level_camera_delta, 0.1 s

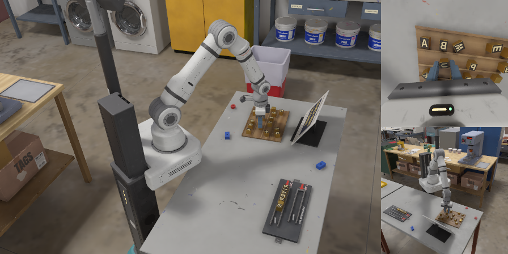R 246 1205 1546, 1 100 0, 14 0 99, 27. Base. Camera 1244, -5 61 79, 100 9 0

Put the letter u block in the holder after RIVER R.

R500506500500500500500 B500500500
